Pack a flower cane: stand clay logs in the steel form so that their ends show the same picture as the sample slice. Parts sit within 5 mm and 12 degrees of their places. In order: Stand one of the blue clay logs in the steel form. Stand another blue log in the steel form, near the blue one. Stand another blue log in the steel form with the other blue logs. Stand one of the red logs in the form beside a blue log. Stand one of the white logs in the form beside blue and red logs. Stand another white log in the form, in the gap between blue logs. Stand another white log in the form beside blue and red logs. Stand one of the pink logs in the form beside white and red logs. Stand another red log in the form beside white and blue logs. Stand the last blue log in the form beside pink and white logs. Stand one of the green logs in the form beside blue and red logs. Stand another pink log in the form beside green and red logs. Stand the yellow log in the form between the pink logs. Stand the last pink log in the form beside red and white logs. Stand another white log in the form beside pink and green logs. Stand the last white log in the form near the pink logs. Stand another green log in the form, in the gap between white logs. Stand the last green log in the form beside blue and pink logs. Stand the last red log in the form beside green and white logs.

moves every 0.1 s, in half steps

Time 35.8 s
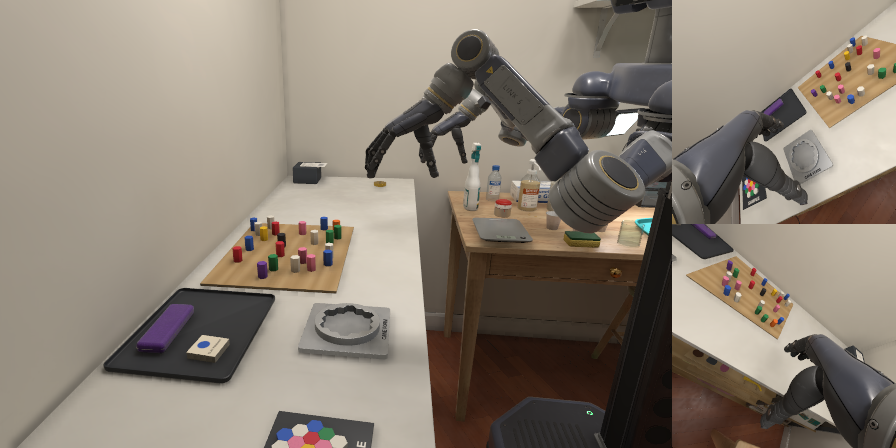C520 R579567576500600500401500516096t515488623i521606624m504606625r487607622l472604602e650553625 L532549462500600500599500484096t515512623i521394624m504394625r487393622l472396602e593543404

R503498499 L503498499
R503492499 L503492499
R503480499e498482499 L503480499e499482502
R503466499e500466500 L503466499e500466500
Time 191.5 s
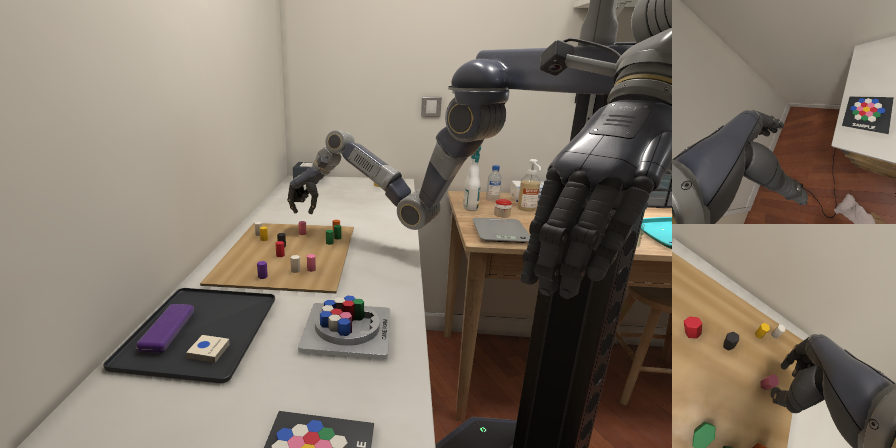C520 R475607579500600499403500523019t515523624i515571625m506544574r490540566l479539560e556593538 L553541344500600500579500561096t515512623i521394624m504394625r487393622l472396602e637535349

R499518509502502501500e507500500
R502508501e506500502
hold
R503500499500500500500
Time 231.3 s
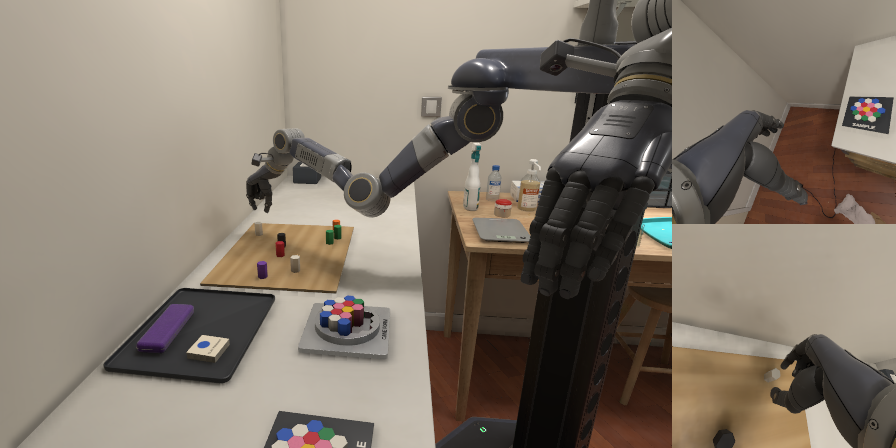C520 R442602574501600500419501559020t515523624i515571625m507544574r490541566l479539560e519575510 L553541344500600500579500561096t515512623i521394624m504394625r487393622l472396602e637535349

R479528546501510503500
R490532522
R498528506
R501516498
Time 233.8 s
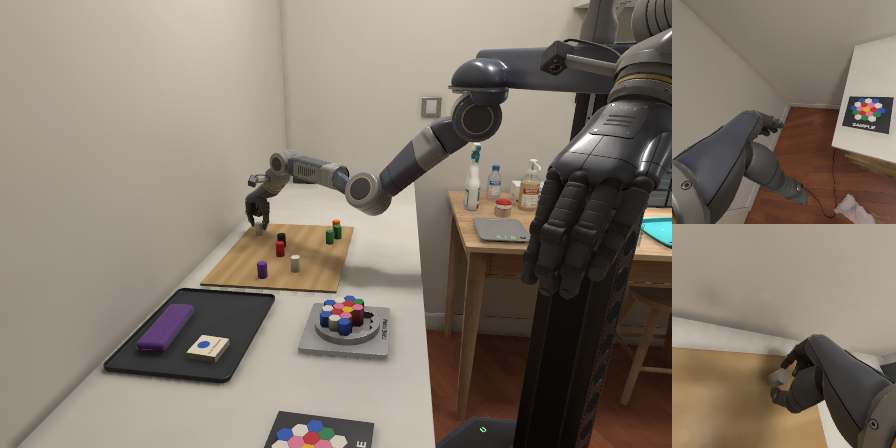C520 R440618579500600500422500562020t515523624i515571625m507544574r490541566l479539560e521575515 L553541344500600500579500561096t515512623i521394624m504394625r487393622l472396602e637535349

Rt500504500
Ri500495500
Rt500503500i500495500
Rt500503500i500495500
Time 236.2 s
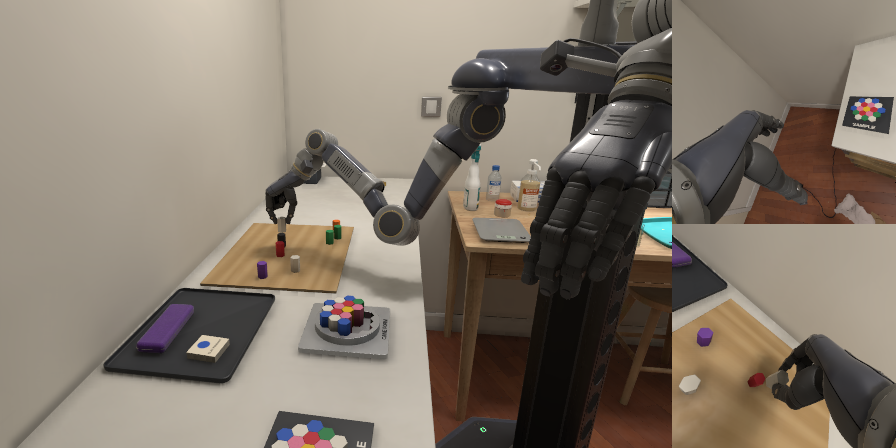C520 R463601539499600501400499504010t515529624i516561626m507545562r490542556l478542551e536590498 L553541344500600500579500561096t515512623i521394624m504394625r487393622l472396602e637535349

R542500432498464499500
R542500432498464499500
R542502432498464499500
R541502434498464499500
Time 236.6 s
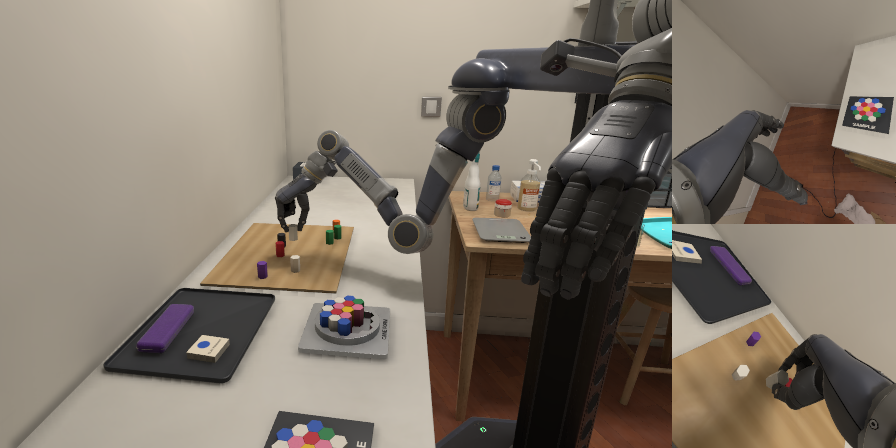C520 R472601524499600500403499476010t515529624i516561626m507545562r489542556l478542551e544594496 L553541344500600500579500561096t515512623i521394624m504394625r487393622l472396602e637535349

R541500434498466499500e528512487
R541500434498466499500
R541500434498464499500
R542500437498464499500
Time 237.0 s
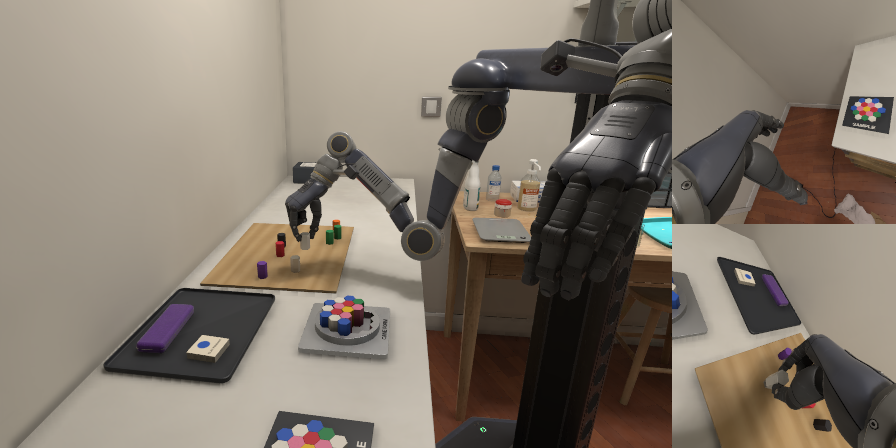C520 R481601509499600500413499451010t515529624i516561626m507545562r489542556l478542551e551598494 L553541344500600500579500561096t515512623i521394624m504394625r487393622l472396602e637535349

R542500437498466499500
R541500434498466499500
R541500434500464500500
R541500434500464500500
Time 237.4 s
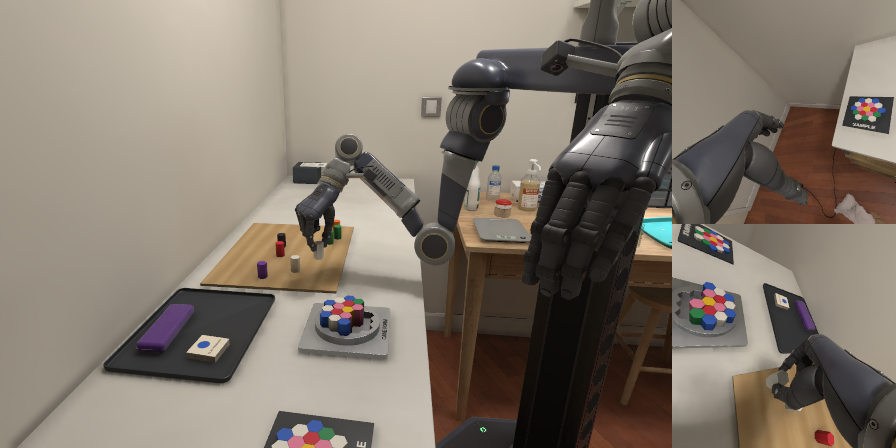C520 R490601495499600500429500430010t515529624i516561626m507545562r489542556l478542551e558600494 L553541344500600500579500561096t515512623i521394624m504394625r487393622l472396602e637535349

R542500432498466499500
R543498430498466499500
R545498429500466500500
R545498424500464500500
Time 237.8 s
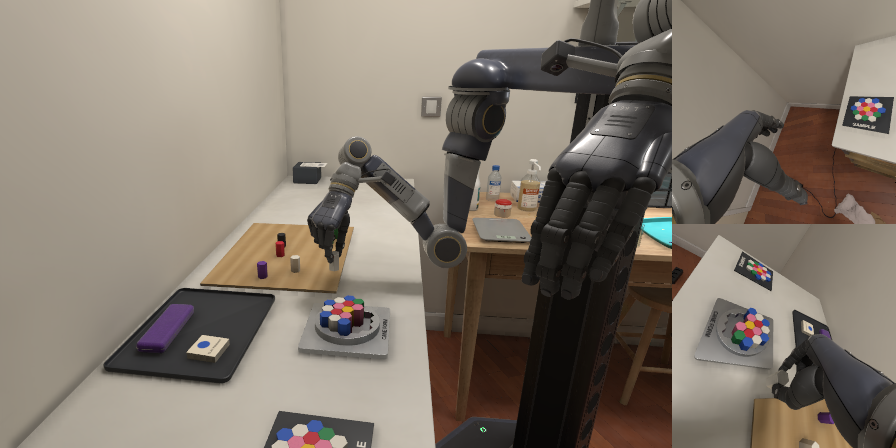C520 R500601479499600500450500414010t515529624i516561626m507545562r489542556l478542551e564601495 L553541344500600500579500561096t515512623i521394624m504394625r487393622l472396602e637535349

R548500424498464499500
R549500422498466499500t502512497r500501499
R549500422498468499500
R547500425498470499500
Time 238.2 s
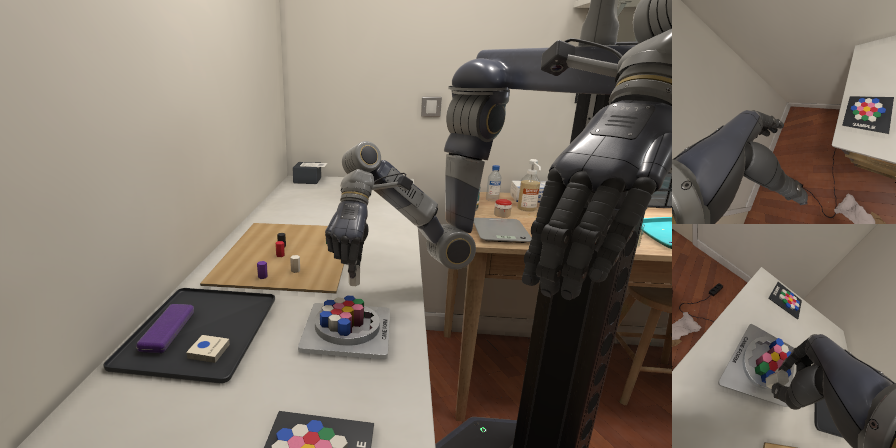C520 R510601461500600500474500404009t516529624i516561626m507545562r490543556l478542551e568602495 L553541344500600500579500561096t515512623i521394624m504394625r487393622l472396602e637535349

R539502437500476500500
R530506450500482500500
R519514472498490499500
R508518491
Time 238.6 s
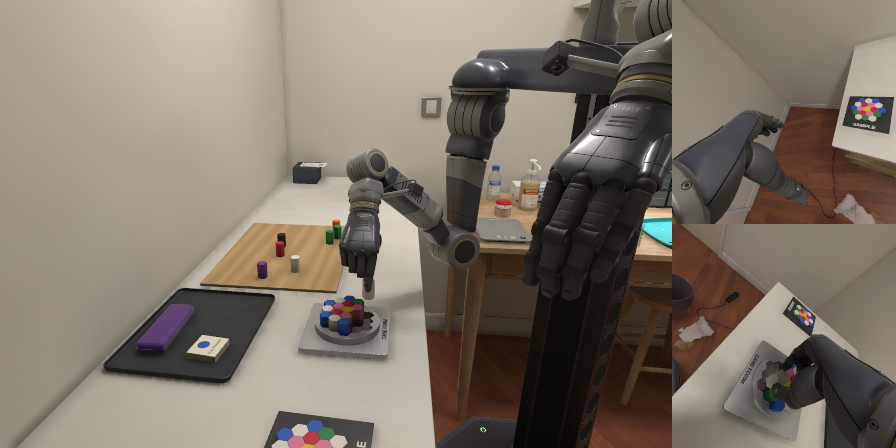C520 R516603452500600500485500401009t516529624i516561626m507545562r490543556l478542551e570602495 L553541344500600500579500561096t515512623i521394624m504394625r487393622l472396602e637535349

R503512499
hold
hold
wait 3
R499500504
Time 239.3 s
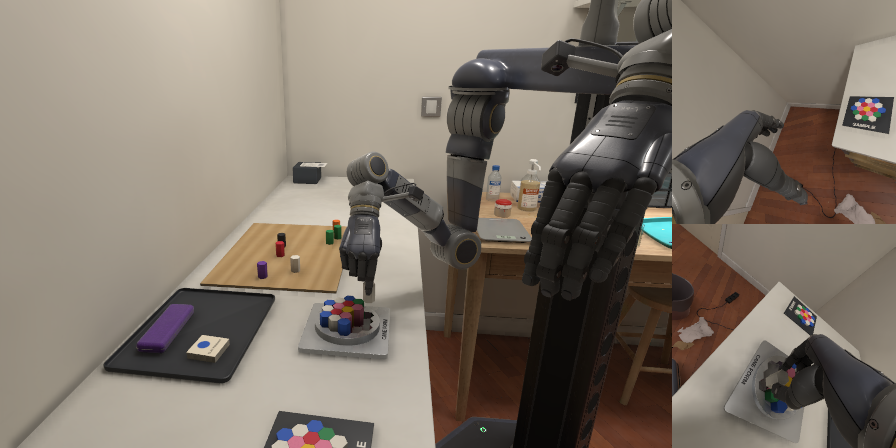C520 R516604451500600500485500401009t516529624i516561626m507545562r490543556l478542551e571603496 L553541344500600500579500561096t515512623i521394624m504394625r487393622l472396602e637535349

hold
hold
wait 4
R499502502
R499506502499500502500
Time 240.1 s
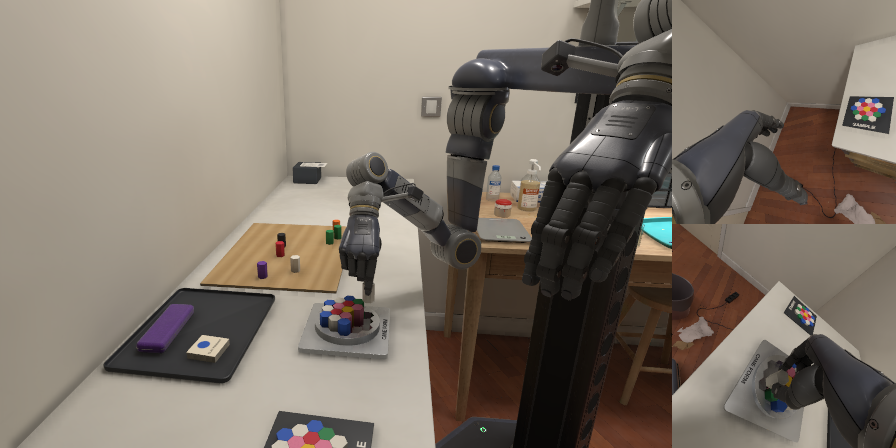C520 R516605452500600500485500401009t516529624i516561626m507545562r490543556l478542551e571603496 L553541344500600500579500561096t515512623i521394624m504394625r487393622l472396602e637535349

R500508500498502503500
R502510501
R502510501
R502510501
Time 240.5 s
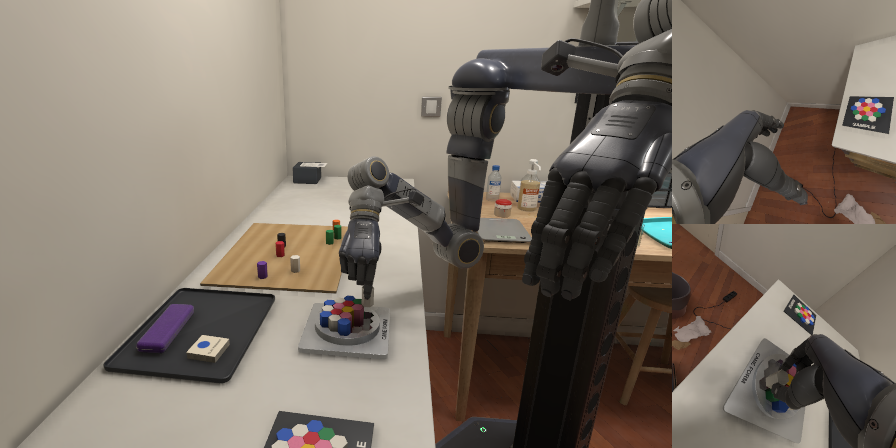C520 R516607451499600499484499401009t516529624i516561626m507545562r490543556l478542551e573603498 L553541344500600500579500561096t515512623i521394624m504394625r487393622l472396602e637535349

R502510501
R501510503
R501510503
R501512503
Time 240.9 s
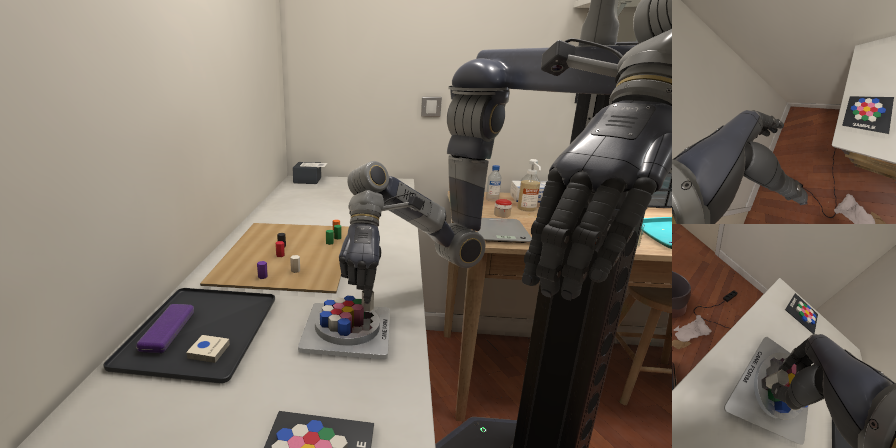C520 R515609451499600499484499401009t516529624i516561626m507545562r490543556l478542551e574603500 L553541344500600500579500561096t515512623i521394624m504394625r487393622l472396602e637535349

R502512501
R502510501
R501510503
R501510503
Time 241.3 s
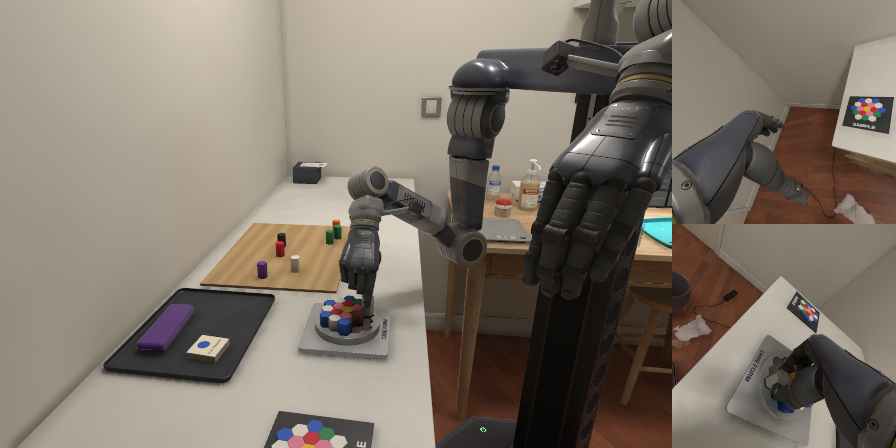C520 R516612451499600499484499401009t516529624i516561626m507545562r490543556l478542551e576603501 L553541344500600500579500561096t515512623i521394624m504394625r487393622l472396602e637535349

R501510503
R502510501
R502510501
R501510503
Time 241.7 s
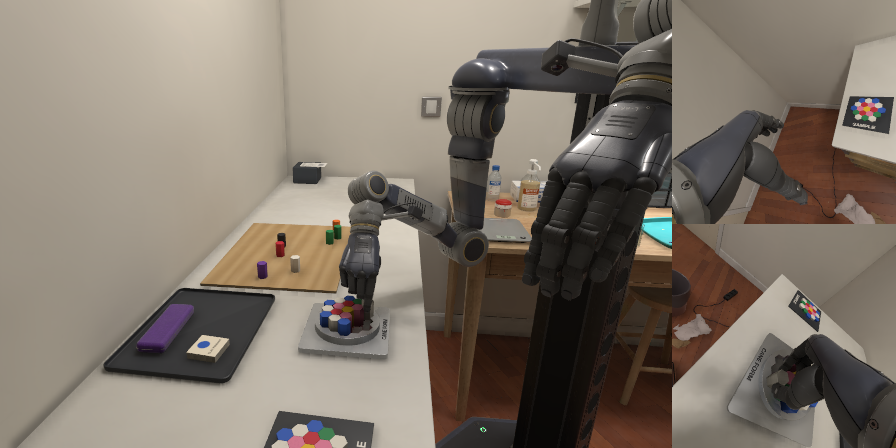C520 R516615451499600499484499401009t516529624i516561626m507545562r490543556l478542551e577604502 L553541344500600500579500561096t515512623i521394624m504394625r487393622l472396602e637535349

R501510503
R501508503
R502506501
hold
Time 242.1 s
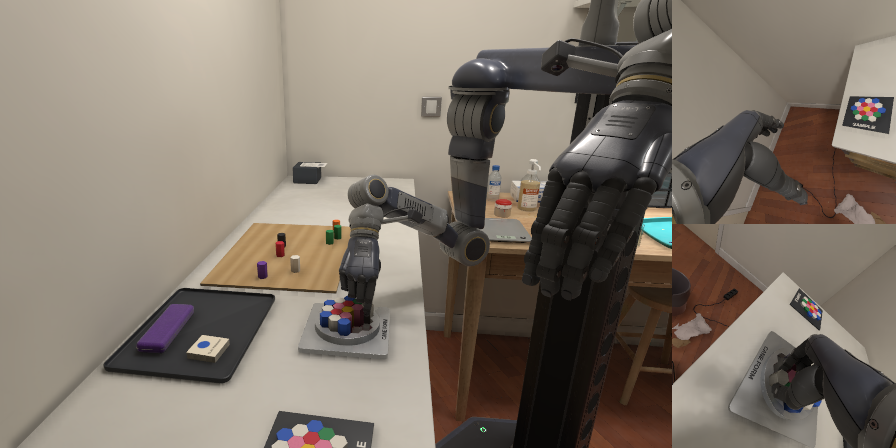C520 R516617451499600499484499401009t516529624i516561626m507545562r490543556l478542551e578604503 L553541344500600500579500561096t515512623i521394624m504394625r487393622l472396602e637535349

hold
Rt501511497i501490497
Rt500505499i500495499
Rt500499500i500501500
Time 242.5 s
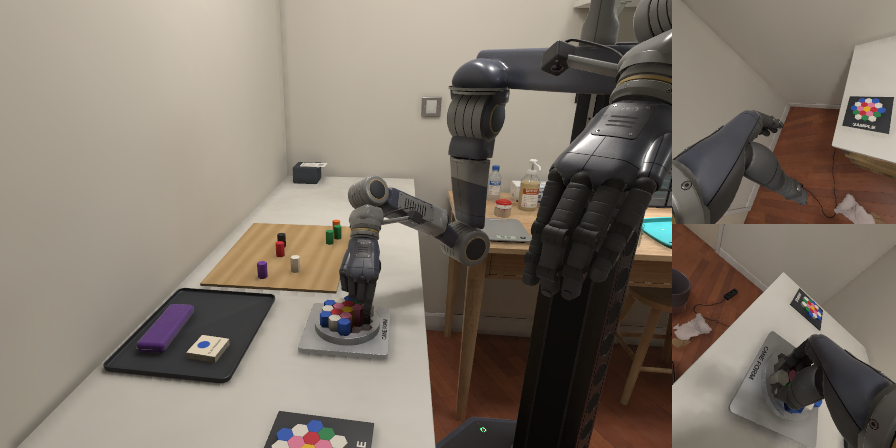C520 R516617451499600499484499401010t516529624i515562626m507545562r490543556l478542551e578604503 L553541344500600500579500561096t515512623i521394624m504394625r487393622l472396602e637535349

Rt500498500i500501500
Rt500497500i500502500
Rt500496500i500503500
Rt500494500i500507500m500499503r500498502l500499502
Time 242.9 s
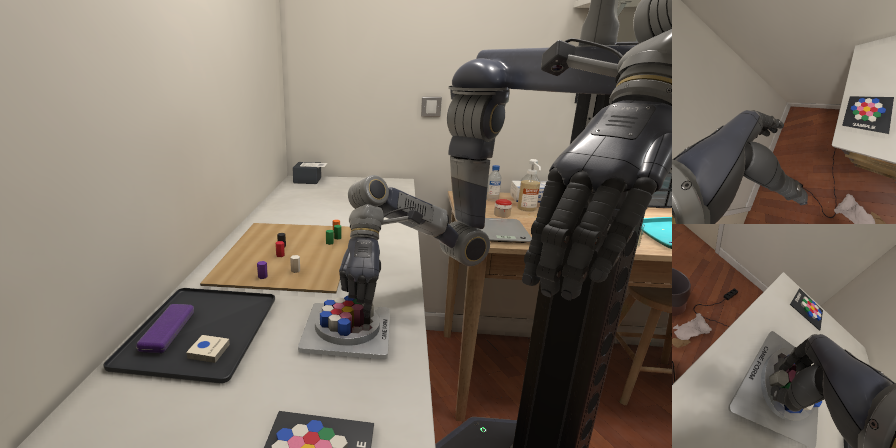C520 R516617451499600499484499401016t515525624i515565626m507545562r490543556l478542551e578604503 L553541344500600500579500561096t515512623i521394624m504394625r487393622l472396602e637535349

Rt500497500m500499504r500499504l500499503
Rm500499506r501497505l501498506
Rm499500506r500499506l501499504
Rm499500506
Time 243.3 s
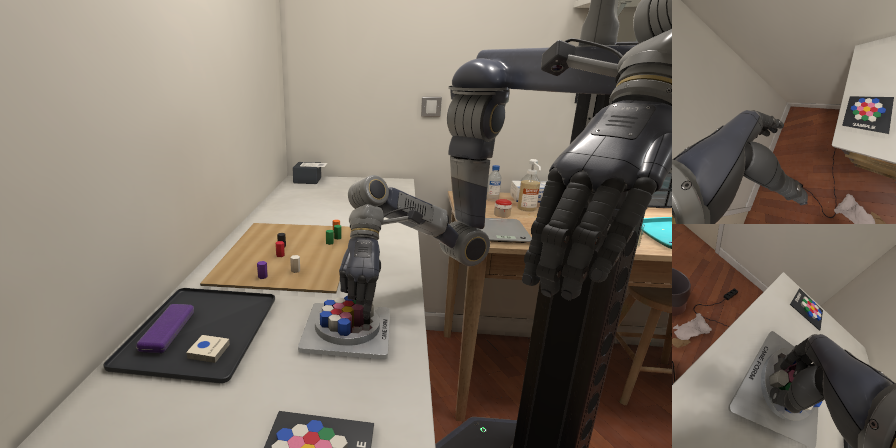C520 R516617451499600499484499401020t515523624i515570626m506544569r490540562l478540556e578604503 L553541344500600500579500561096t515512623i521394624m504394625r487393622l472396602e637535349

R501488503m500500505r500500504l500500502
R501470503m500499503r500500502
R496452507500506500500m500500502r500500502l500500502
R490444515500514500500
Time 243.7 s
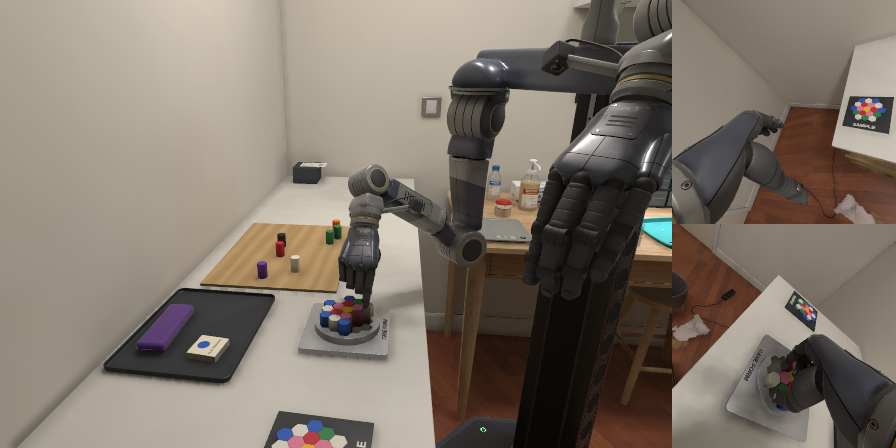C520 R515609452499600499481499402020t515523624i515571626m506543573r490540565l478540558e575603501 L553541344500600500579500561096t515512623i521394624m504394625r487393622l472396602e637535349

R482454531500524500500r500500501
R473478545500530500500l501499501
R469494551500534500500
R469498551500536500500
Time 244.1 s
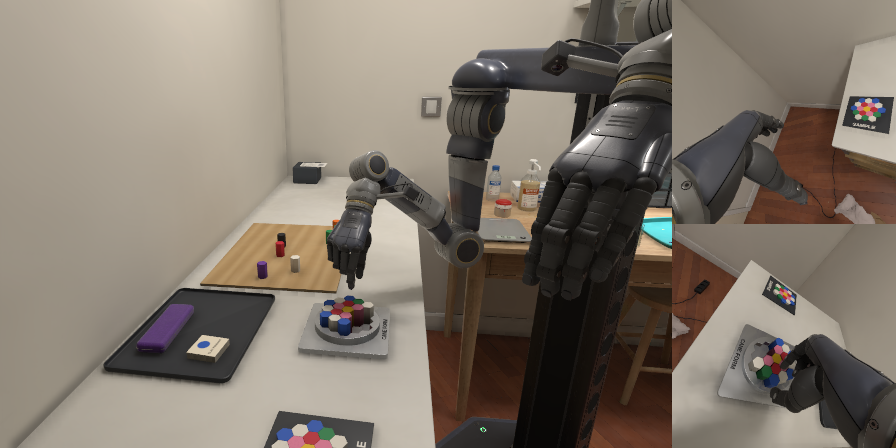C520 R509605462499600499458499409020t515523624i515571626m506544574r490540566l479539559e573603499 L553541344500600500579500561096t515512623i521394624m504394625r487393622l472396602e637535349

R470500550500536500500
R472500546500534500500
R473500545500534500500
R474500543500536500500
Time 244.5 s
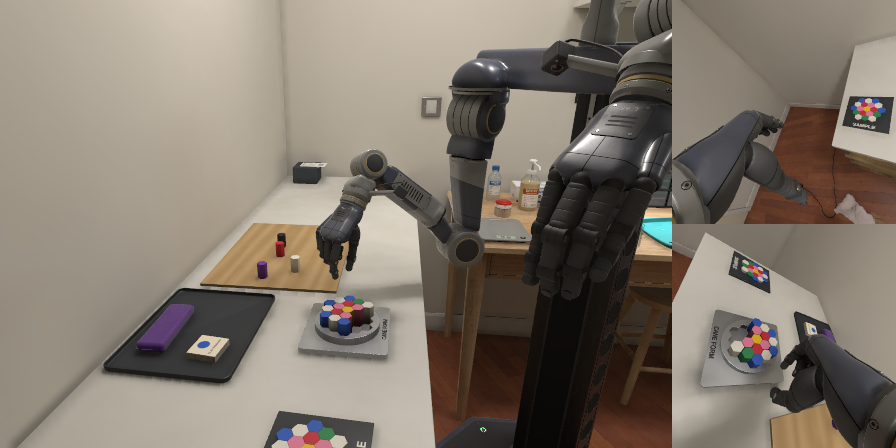C520 R502605471499600499435499424020t515523624i515571626m506544574r490540566l479539559e575603500 L553541344500600500579500561096t515512623i521394624m504394625r487393622l472396602e637535349

R474500543500536500500
R474498543502536501500
R474498543502534501500
R474498540500534500500
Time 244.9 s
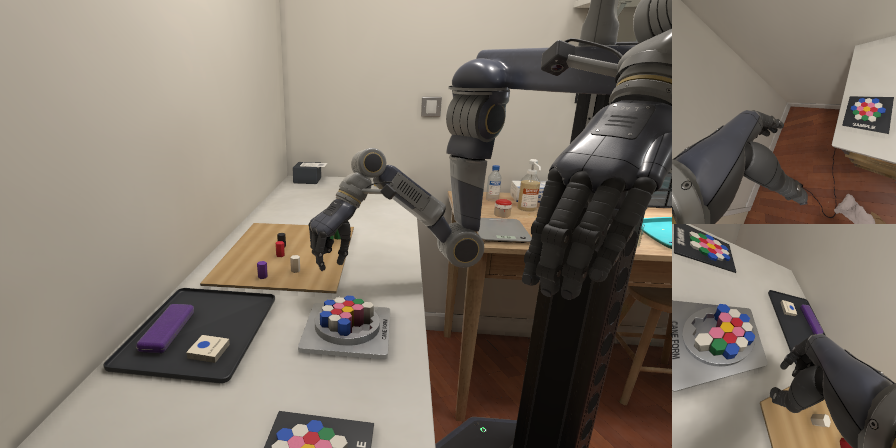C520 R496605481499600500417499444020t515523624i515571626m506544574r490540566l479539559e575603500 L553541344500600500579500561096t515512623i521394624m504394625r487393622l472396602e637535349

R474500540500536500500
R475500541500536500500
R474500543500536500500
R474500543500534500500e487496484
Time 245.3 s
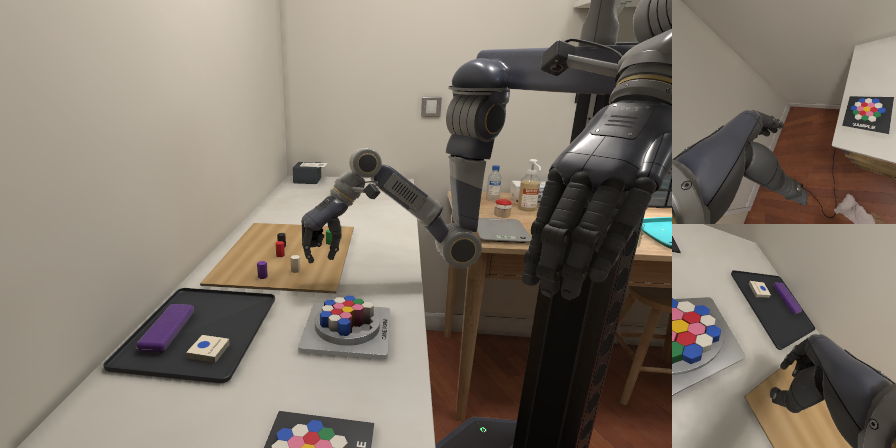C520 R490605490499600500405499469020t515523624i515571626m506544574r490540566l479539559e573603499 L553541344500600500579500561096t515512623i521394624m504394625r487393622l472396602e637535349

R474498543500534500500
R475498541500536500500
R473500545500536500500
R472500546500534500500
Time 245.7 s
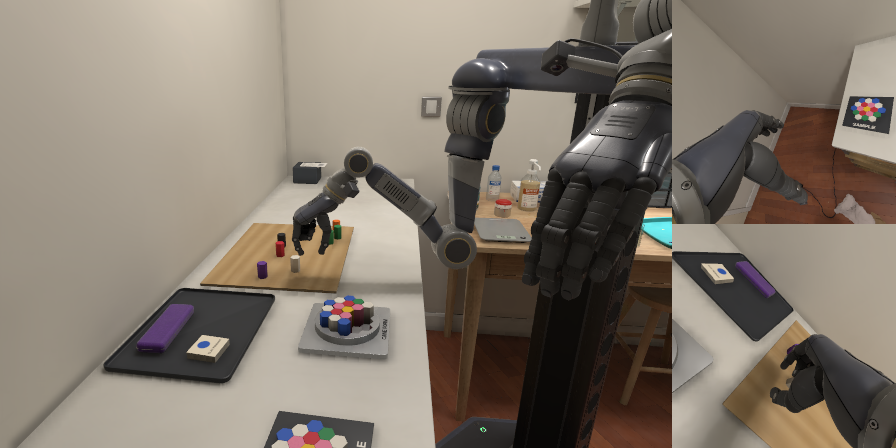C520 R484605499500600499400500495020t515523624i515571626m506544574r490540566l479539559e569602496 L553541344500600500579500561096t515512623i521394624m504394625r487393622l472396602e637535349

R471498548500534500500
R470498550502536501500
R469502551502536501500
R469506551500532500500
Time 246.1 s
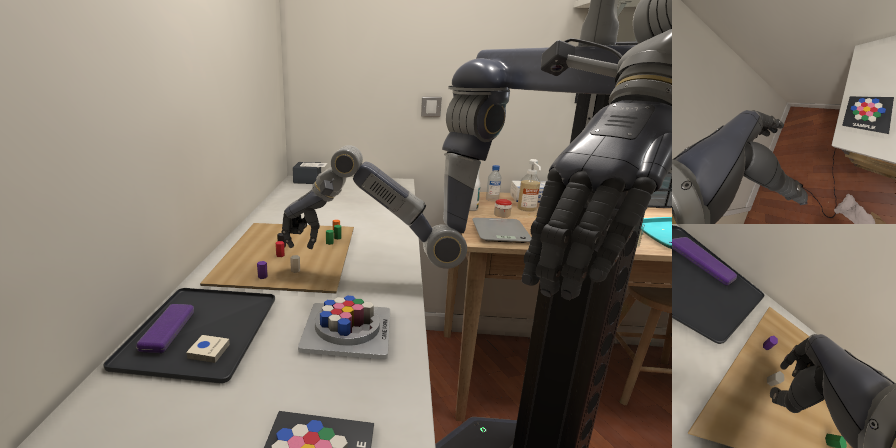C520 R477605510500600500402500522020t515523624i515571626m506544574r490540566l479539559e563601493 L553541344500600500579500561096t515512623i521394624m504394625r487393622l472396602e637535349

R476514540500524500500
R487524523500514500500
R496520509
R501508503
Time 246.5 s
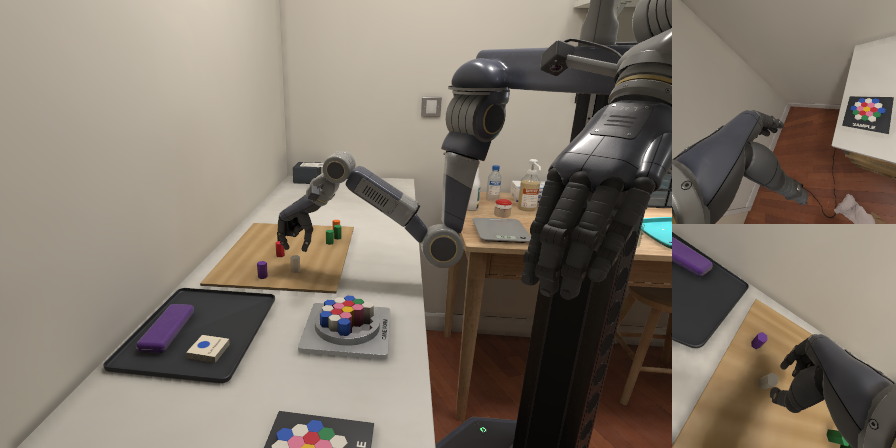C520 R474609514500600500405500531020t515523624i515571626m506544574r490540566l479539559e562600492 L553541344500600500579500561096t515512623i521394624m504394625r487393622l472396602e637535349

hold
hold
hold
R502502501
R501512503500502500500
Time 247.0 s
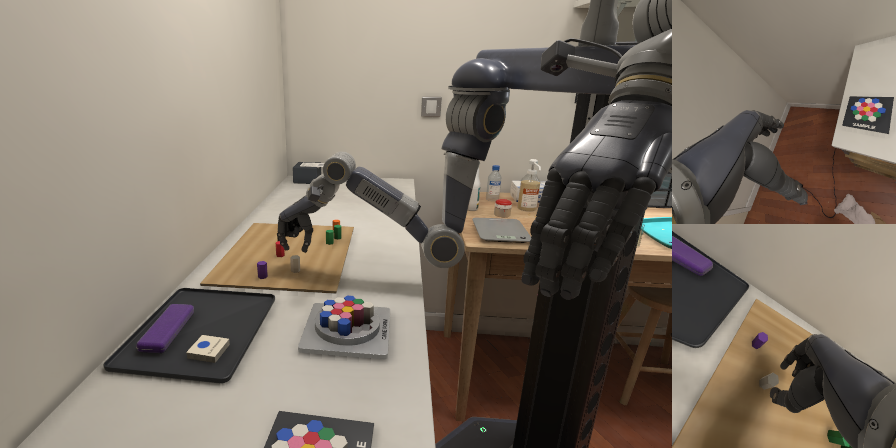C520 R474610514500600500405500531020t515523624i515571626m506544574r490540566l479539559e562600493 L553541344500600500579500561096t515512623i521394624m504394625r487393622l472396602e637535349

R498522503
R499526502
R500528500
R501526503
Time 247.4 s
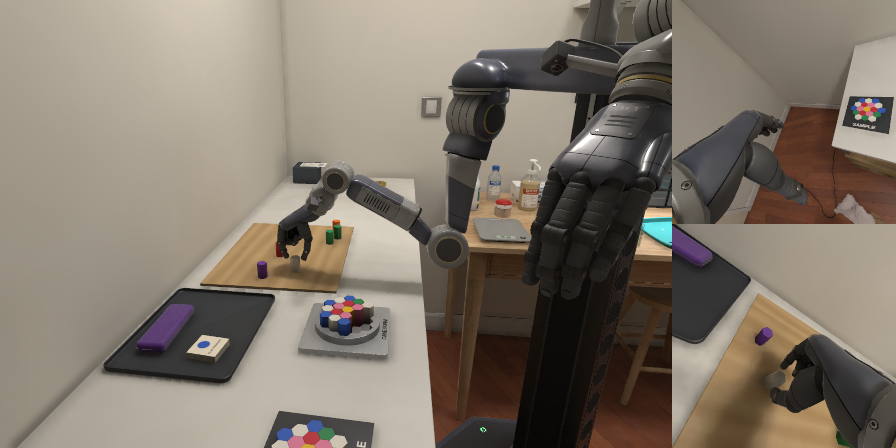C520 R473616514500600500405500531020t515523624i515571626m506544574r490540566l479539559e565601494 L553541344500600500579500561096t515512623i521394624m504394625r487393622l472396602e637535349

R501520503
R502510501
hold
hold
Rt500504500i500494499
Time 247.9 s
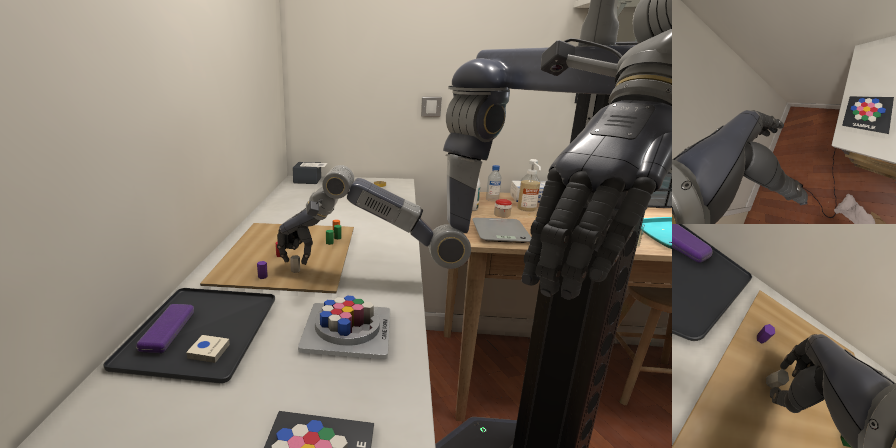C520 R473618514500600500405500531020t515523624i515571626m506544574r490540566l479539559e567602495 L553541344500600500579500561096t515512623i521394624m504394625r487393622l472396602e637535349

R502500501t500505500i500493499
Rt500505500
Rt500504500i500496500
Rt500504500i500497500
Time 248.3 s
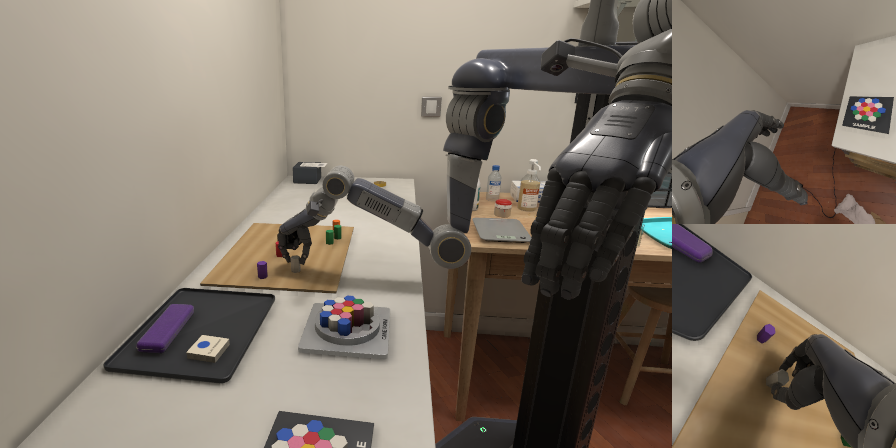C520 R474618514500600500405500531011t515528624i516564625m506544574r490540566l479539559e567602495 L553541344500600500579500561096t515512623i521394624m504394625r487393622l472396602e637535349

Rt500504500i500496500
Rt500502499i500498499
R502498501500502500500t500506498i501494498m500500498r500500498l500500499
Rt500511497i501490497m500500497r500500497l500500497
Rm500500497l501500497
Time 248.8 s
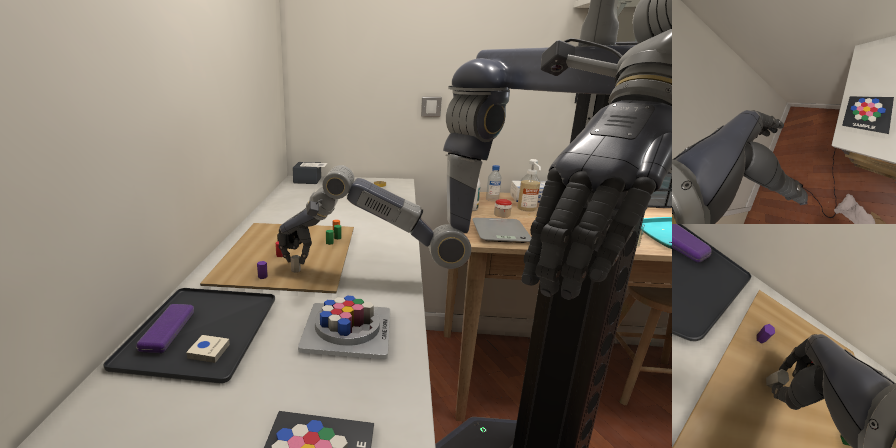C520 R474618514500600500405500532009t515530624i516562625m506544572r490540564l479539558e567602495 L553541344500600500579500561096t515512623i521394624m504394625r487393622l472396602e637535349

R501496503t501511497i501490497m500500497r500500497
R501480503m500500497r500500497l501501498
R501460503500498500500i502489497m500500497l500500498
R502440501500496500500m500500497r500500497l500500498
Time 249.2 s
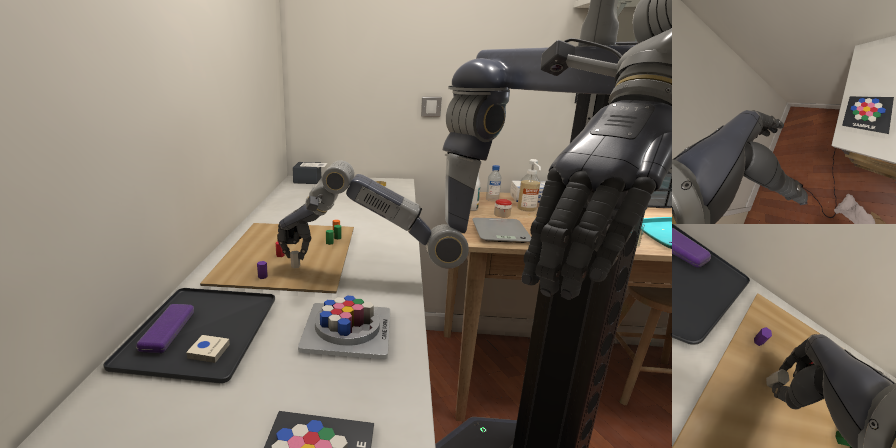C520 R473613514500600500405500531008t515530624i515562625m506544569r490540561l479540555e564601494 L553541344500600500579500561096t515512623i521394624m504394625r487393622l472396602e637535349

R506428494500494500500m500500497l500500498
R523442462500488500500m500500497r500501497l500501498
R539466430500482500500
R549484415500478500500m500500497l500501498
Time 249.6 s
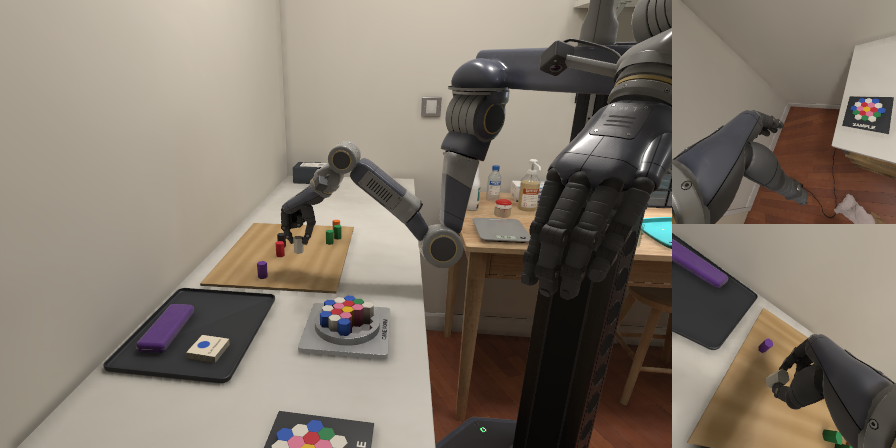C520 R478602506500600500403500523008t515530624i516562625m506544565r490541558l479540553e562600491 L553541344500600500579500561096t515512623i521394624m504394625r487393622l472396602e637535349

R552494410498476499500m500501498r500501499
R552500407498474499500
R552502407498474499500
R552500407500474500500r499501499l500501499
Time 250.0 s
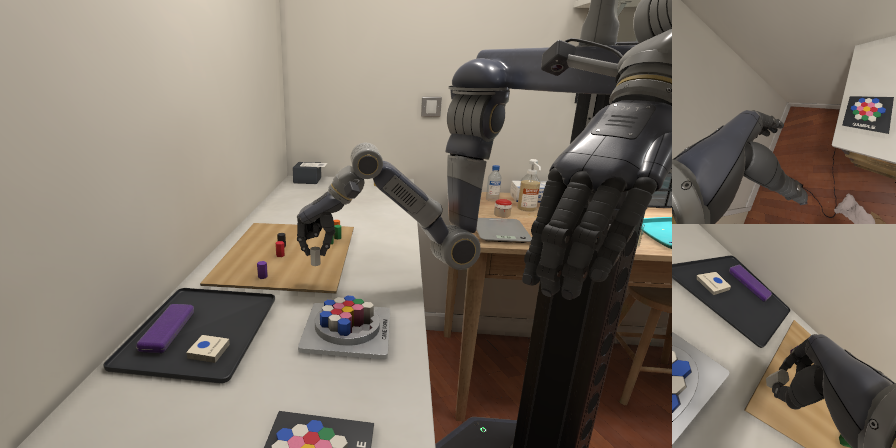C520 R489601485499600500400500504009t515530624i516562625m506545563r490541557l478541551e571602495 L553541344500600500579500561096t515512623i521394624m504394625r487393622l472396602e637535349

R551500409501472498500
R552500410499472497500
R553500408498472499500
R552500407498474499500
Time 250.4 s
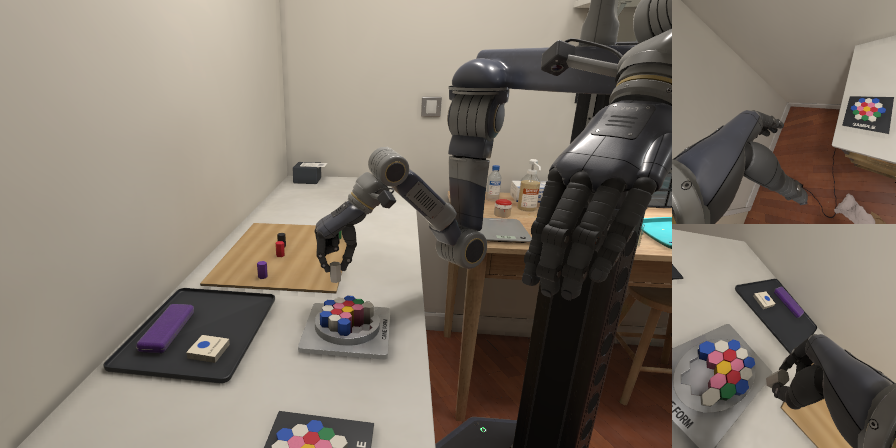C520 R501601465500600501401500483009t515530624i516562625m506545563r490542556l478542551e575603498 L553541344500600500579500561096t515512623i521394624m504394625r487393622l472396602e637535349

R551500409498476499500
R548500412498478499500
R545506422500480500500
R531524446500486500500
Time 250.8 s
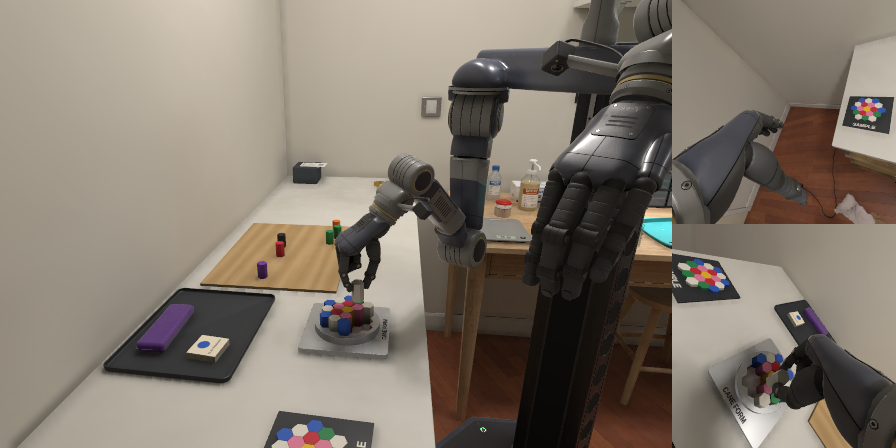C520 R511602445500600501406500467009t515530624i516562625m506545563r490542556l478542551e575603496 L553541344500600500579500561096t515512623i521394624m504394625r487393622l472396602e637535349

R519542472498492499500
R509540489
R503530499
R501516503
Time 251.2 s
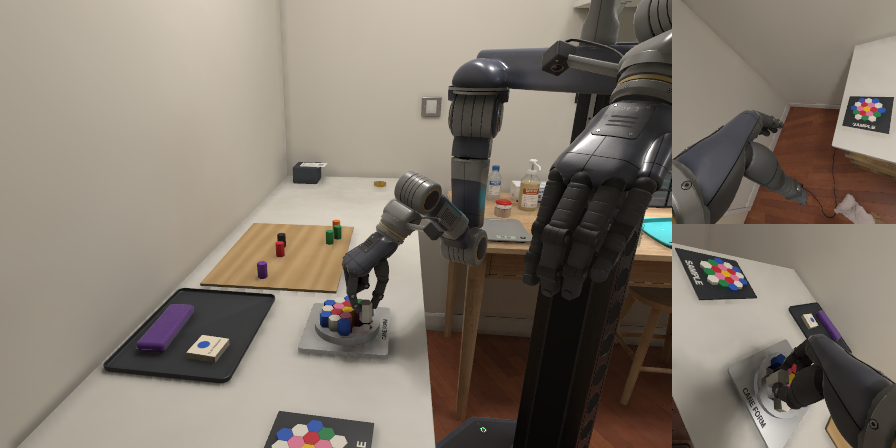C520 R514610441500600500407501463009t515530624i516562625m506545563r490542556l478542551e577603501 L553541344500600500579500561096t515512623i521394624m504394625r487393622l472396602e637535349

hold
hold
hold
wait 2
R501504503499504504500t502510498r500501499
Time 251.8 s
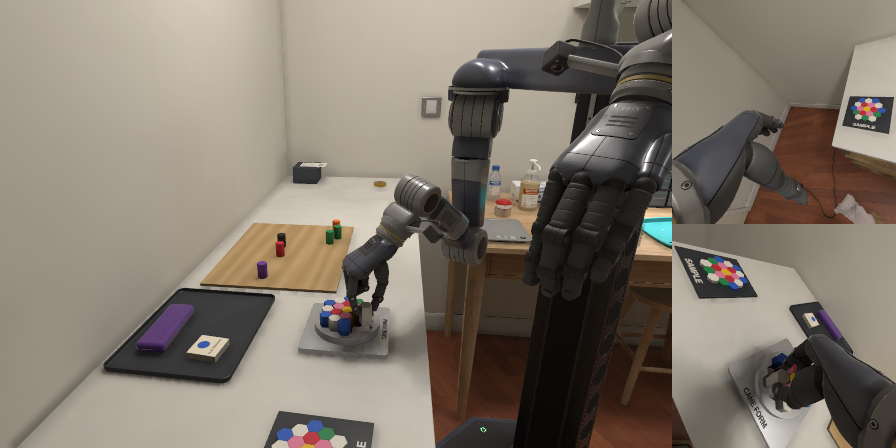C520 R514611441500600500407500463009t515530624i516562625m506545563r490542556l478542551e578603501 L553541344500600500579500561096t515512623i521394624m504394625r487393622l472396602e637535349

R500510500498508506500
R500514500498506503500
R501514503
R501512503
